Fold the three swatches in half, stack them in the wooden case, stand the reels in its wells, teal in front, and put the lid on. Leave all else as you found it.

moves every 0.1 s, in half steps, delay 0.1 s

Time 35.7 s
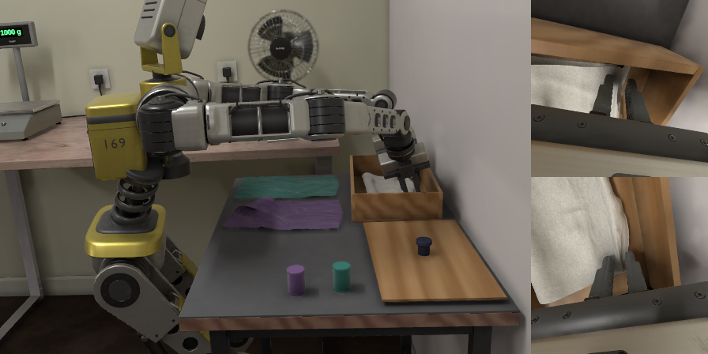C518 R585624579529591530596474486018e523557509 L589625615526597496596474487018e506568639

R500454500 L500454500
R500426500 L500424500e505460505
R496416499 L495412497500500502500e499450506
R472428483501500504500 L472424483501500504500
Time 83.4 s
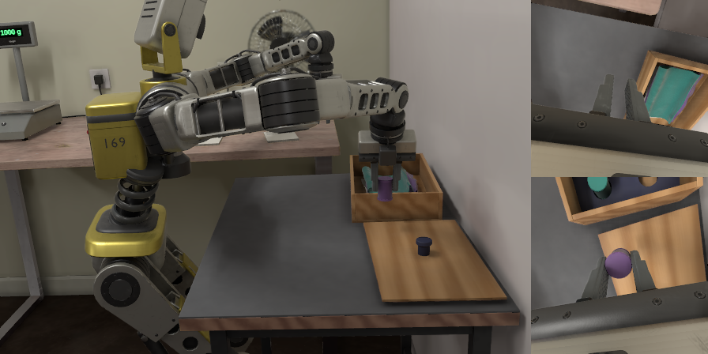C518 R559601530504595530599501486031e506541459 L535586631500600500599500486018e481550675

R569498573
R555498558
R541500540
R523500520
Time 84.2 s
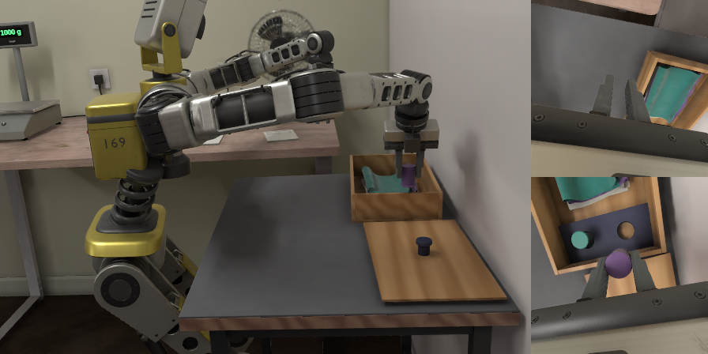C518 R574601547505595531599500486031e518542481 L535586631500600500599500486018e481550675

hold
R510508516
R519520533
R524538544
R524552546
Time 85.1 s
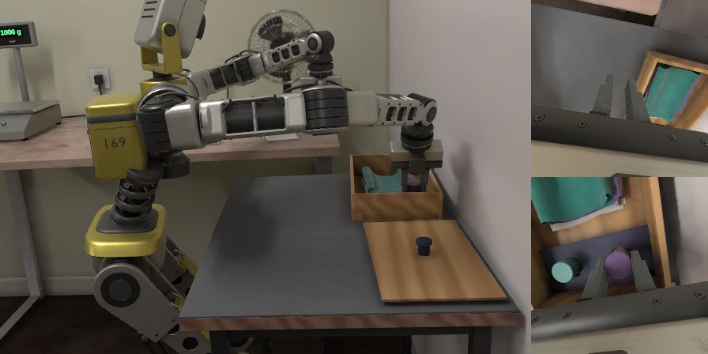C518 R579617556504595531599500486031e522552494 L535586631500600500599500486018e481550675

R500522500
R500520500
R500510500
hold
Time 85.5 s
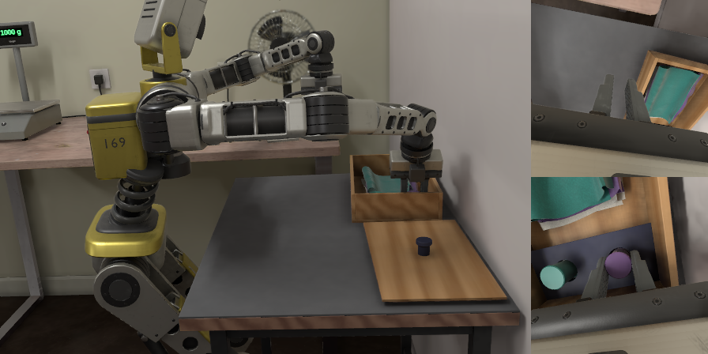C518 R579621556505595531599500486031e523554494 L535586631500600500599500486018e481550675

hold
R500502500500500500511
hold
hold
hold
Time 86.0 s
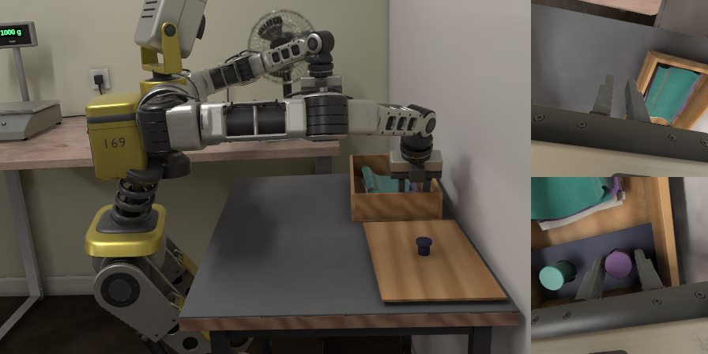C518 R579621556505595531599500486042e523554494 L535586631500600500599500486018e481550675

R500488500
R500466500
R499440496
R498420492
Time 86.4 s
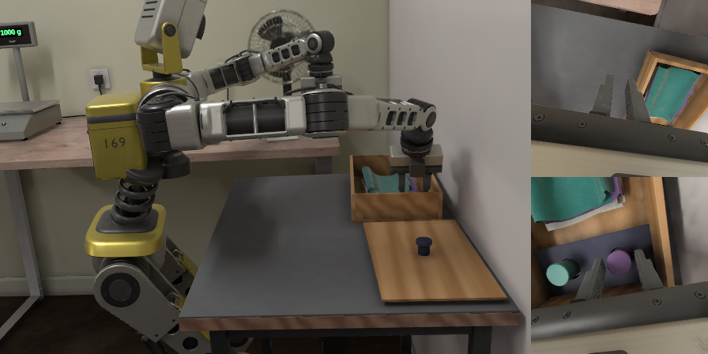C518 R579616556505595531599500486042e522553494 L535586631500600500599500486018e481550675

R494428471500498500500
R489458437e484468444
R487488411500498502506
R485506403500496502500
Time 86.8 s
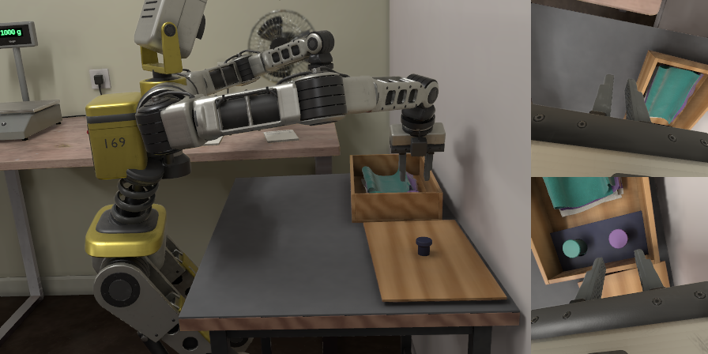C518 R578604547505595531599500487044e520545486 L535586631500600500599500486018e481550675

R483514403500496500500
R483514403500496500500
R483514403500496500505
R483516403
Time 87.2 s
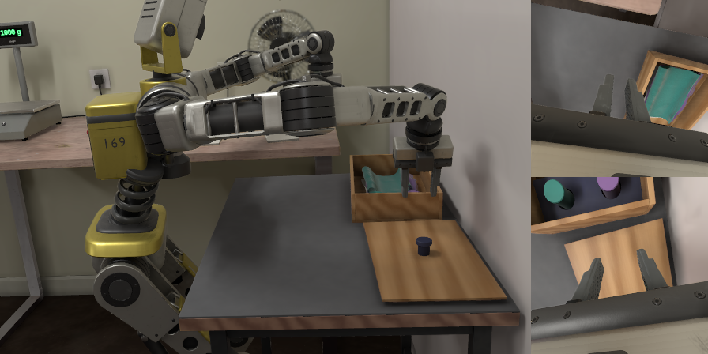C518 R574606522504595531599500490053e512546466 L535586631500600500599500486018e481550675

R484516405498498500503
R486514407498496500500
R487512419
R489510439500498502500e476498474
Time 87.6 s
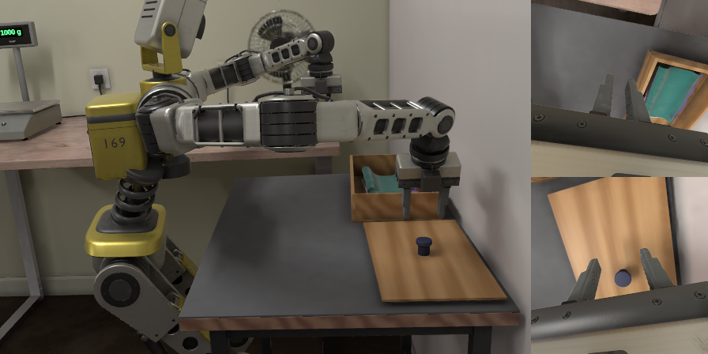C518 R571609504503595531600499492056e506548457 L535586631500600500599500486018e481550675

R494506462e487500486
R499500484e495500495
hold
hold
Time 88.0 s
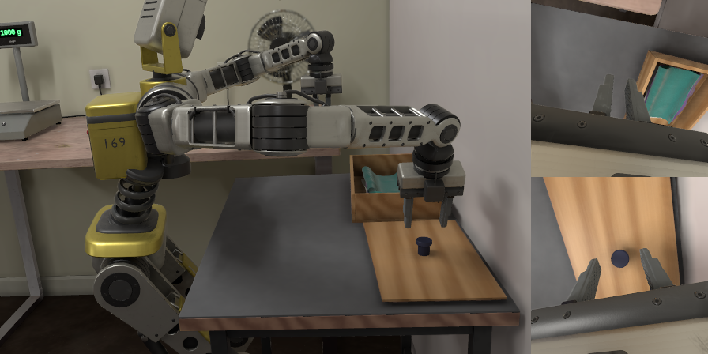C518 R570610497502595531600500492056e502549453 L535586631500600500599500486018e481550675

hold
R500518502
R498536502
R498544502
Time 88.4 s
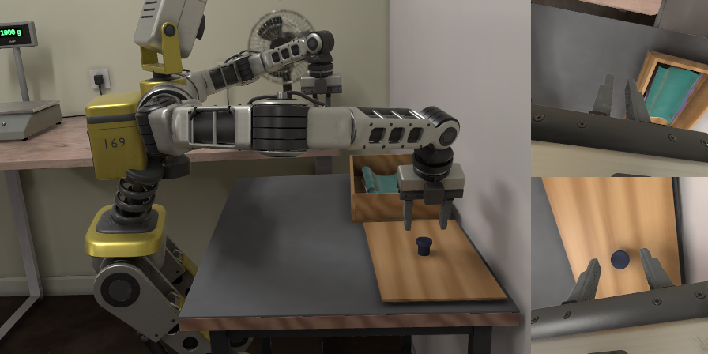C518 R570613498502595531600500492056e502549453 L535586631500600500599500486018e481550675

R498544500
R500540500
R500532500
R500518500
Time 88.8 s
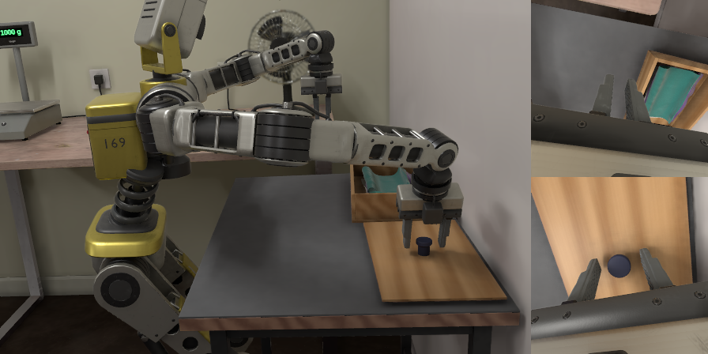C518 R569623498502595531600500492056e503554454 L535586631500600500599500486018e481550675

hold
hold
R500498500500500500460
R500500500500500500460
R500500500500502500460
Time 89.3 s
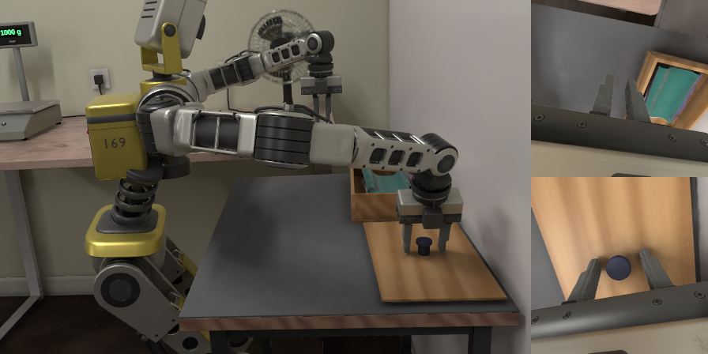C518 R569623498502595531600500492038e503554454 L535586631500600500599500486018e481550675

R500500500500502500471
hold
hold
R500476500
R500450500
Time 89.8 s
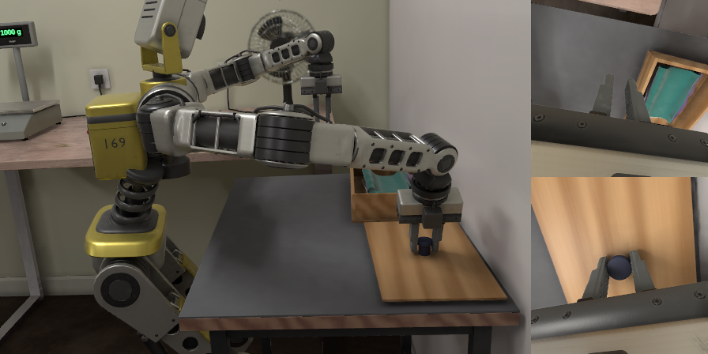C518 R569623498502595531600501492029e503553454 L535586631500600500599500486018e481550675

R502420502
R501406504
R502414526
R501436555e512468520
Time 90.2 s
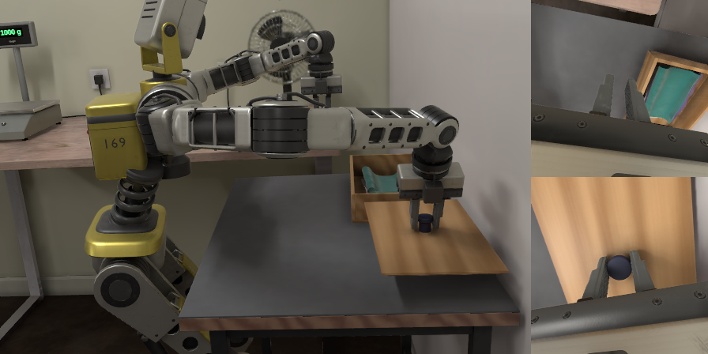C518 R569609498502595531600500491029e502549453 L535586631500600500599500486018e481550675

R503466581e526476533
R504490595500502498500e531486540
R506502603e535494548
R506502603e536492556
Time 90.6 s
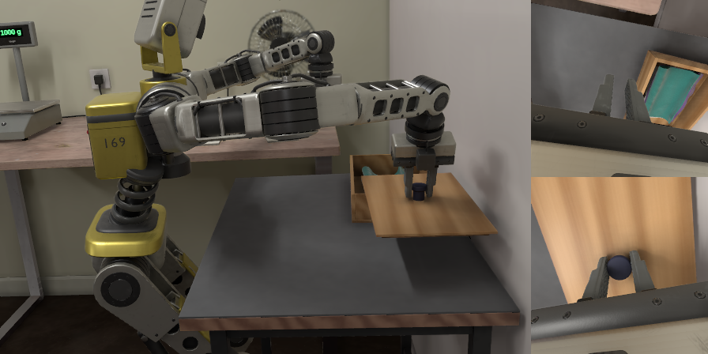C518 R570600514503595530600500491029e507544460 L535586631500600500599500486018e481550675

R503502602500502500500
R503500602
R505500601502502500500
R506500603
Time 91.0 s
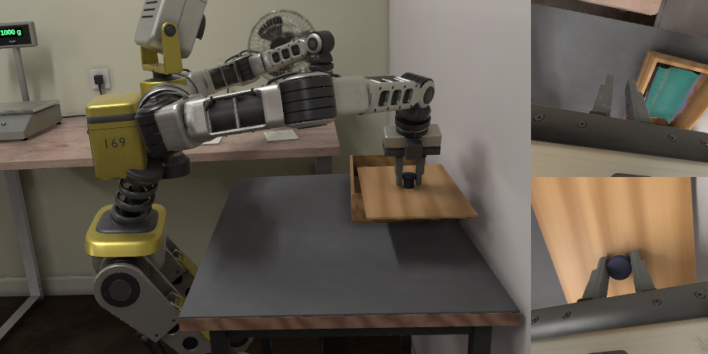C518 R571601540503595530599500489029e517542477 L535586631500600500599500486018e481550675

R503502602500502500500
R503500602
R505500601
R505502601502502500500
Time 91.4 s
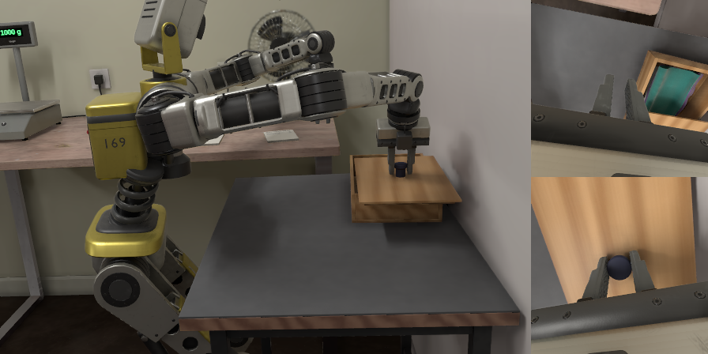C518 R572602562504595530599500488029e522544496 L535586631500600500599500486018e481550675

R505502599
R504500595500502498500
R502500577
R501498553
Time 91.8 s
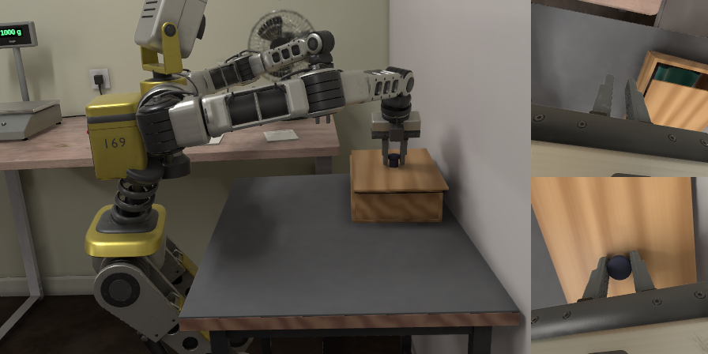C518 R573603584504595530599500486029e522547516 L535586631500600500599500486018e481550675

R501498524
R501498506
hold
R500498500
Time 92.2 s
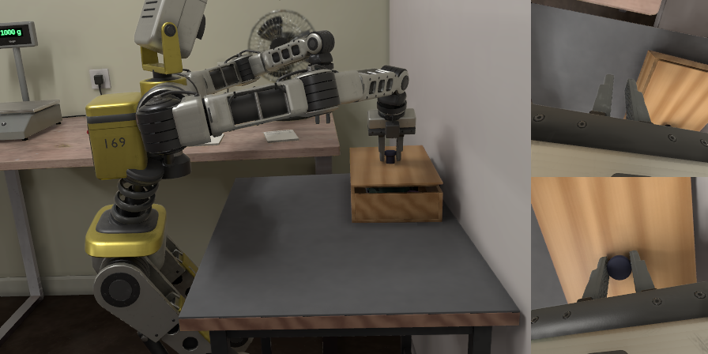C518 R573603589505595530599500486029e521547520 L535586631500600500599500486018e481550675

hold
R498506500
R498514498
R500516498
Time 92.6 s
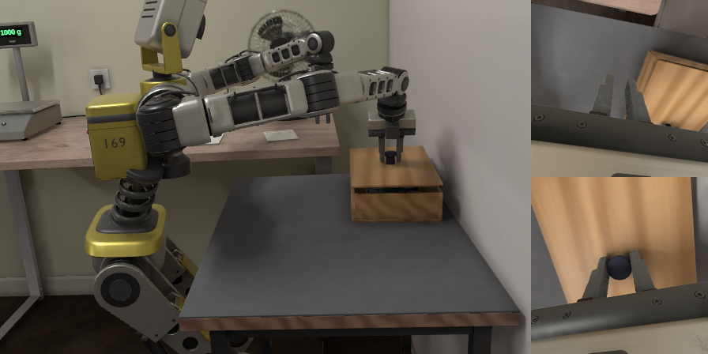C518 R573604589505595530599500486029e521548520 L535586631500600500599500486018e481550675

R500512500
R500510500
R500510500
R500506500
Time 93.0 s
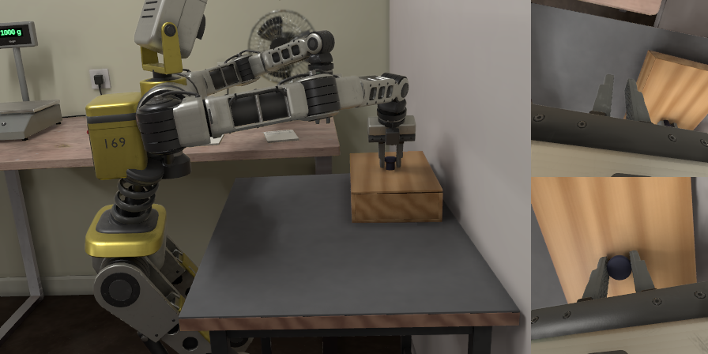C518 R573607589504595530599500486029e522549520 L535586631500600500599500486018e481550675

R500504500500500500500
hold
hold
R500506500500500500523
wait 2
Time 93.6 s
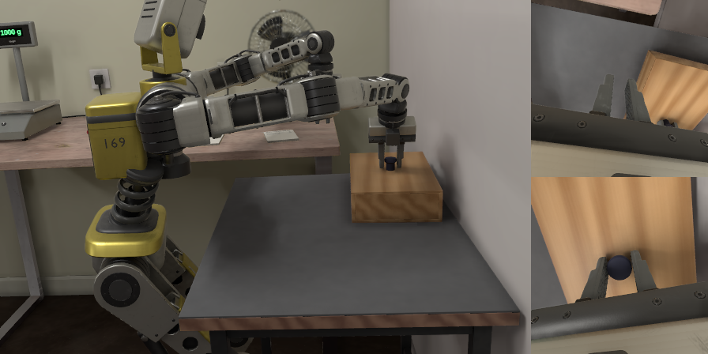C518 R573608589504595531599500486047e522550520 L535586631500600500599500486018e481550675

hold
R500494500
R500476500
R498452500e496466501
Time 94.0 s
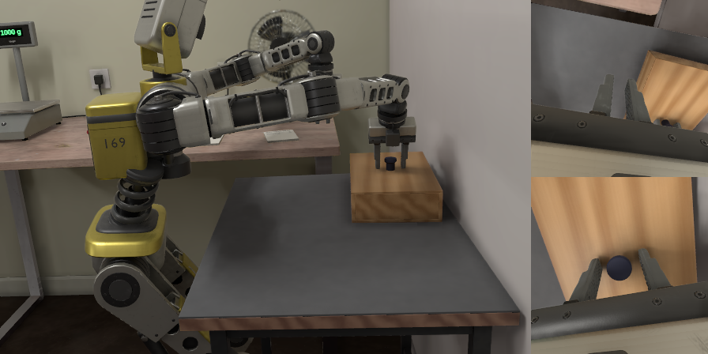C518 R573607589504595531599500486052e522550520 L535586631500600500599500486018e481550675

R487430497e495452487
R470418494
R444430487
R419450483
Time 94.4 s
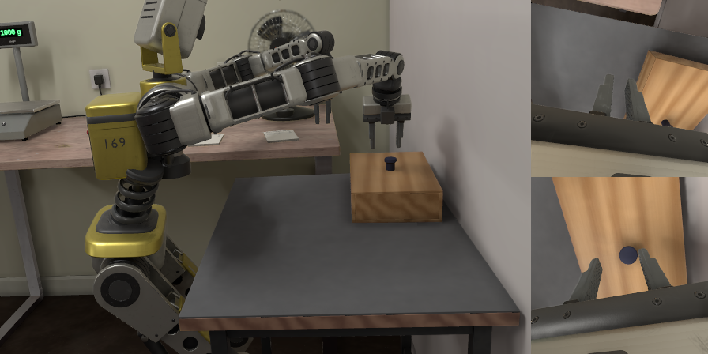C518 R568592588504595531599500486052e521541517 L535586631500600500599500486018e481550675

R408462481
R410466482
R427474485
R448482488
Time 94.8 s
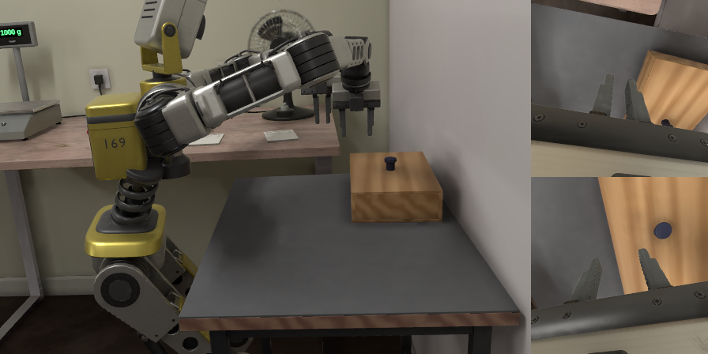C518 R548583584505595531599499486052e518528500 L535585631500600500599500486018e481550675

R474492495
hold
hold
hold
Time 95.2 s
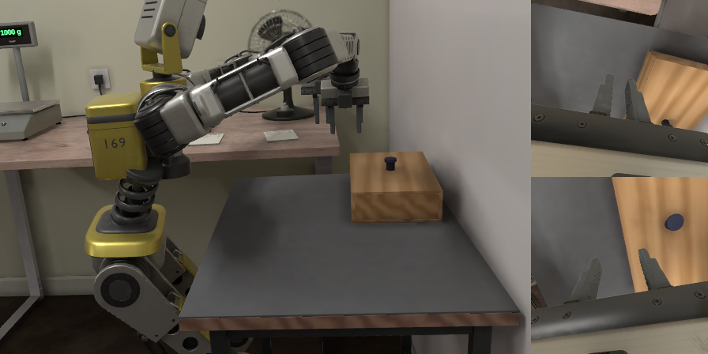C518 R545582583504595531599500486052e517527498 L535586631500600500599500486018e481550675

hold
hold
hold
hold
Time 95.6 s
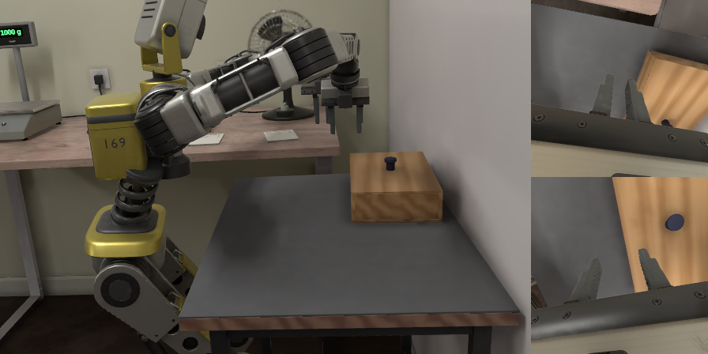C518 R545582583504595531599500486052e517527499 L535586631500600500599500486018e481550675

hold
hold
hold
hold
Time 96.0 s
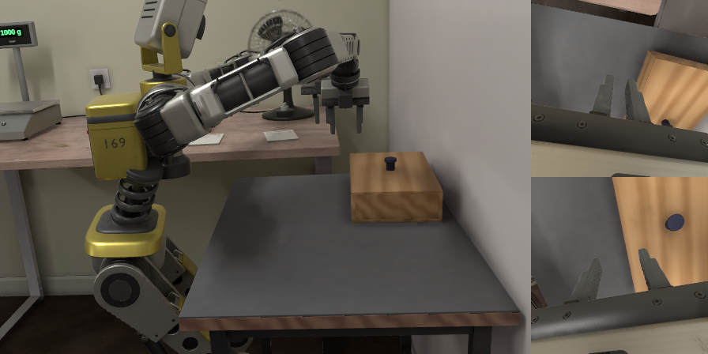C518 R545582583504595531599500486052e517527499 L535586631500600500599500486018e481550675

done
